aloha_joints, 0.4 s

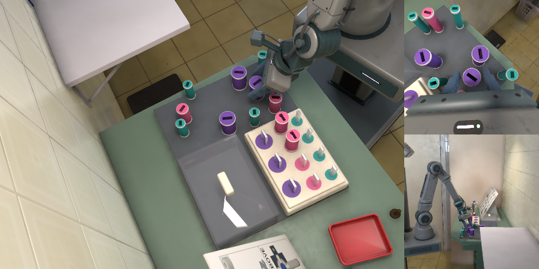R joints -9 10 2 142 -66 33 -53, 416 -45 64, 28 -45 -85, -84 -54 0, 52. Torso joints 478. Camera 781 285 874, -20 -37 -91, -70 70 -13
[-0.155, 0.174, 0.029, 2.486, -1.151, 0.572, -0.933, 0.47, 0.478]

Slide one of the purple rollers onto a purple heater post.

[-0.156, 0.174, 0.029, 2.486, -1.150, 0.572, -0.934, 0.11, 0.478]
